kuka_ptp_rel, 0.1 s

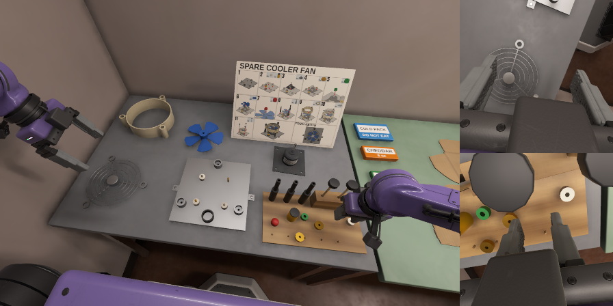R joints 146 72 12 135 -83 -69 78, 370 -294 92, 12 1 -99, -3 -100 -1, 36. L joints 151 104 49 116 -27 -127 -12, 381 396 273, 6 -37 -93, -99 -17 1, 94. Torso joints 775. Base. Head 8 54. Camera 122 10 681, 58 8 -81, 13 -99 0

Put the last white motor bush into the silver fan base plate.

R: PTP_REL {A1 -1.53, A2 1.54, A3 0.01, A4 -1.86, A5 -1.62, A6 0.65, A7 -2.23}
L: PTP_REL {A1 0.01, A2 -0.02, A3 -0.08, A4 -0.08, A5 -0.05, A6 0.06, A7 -0.11}
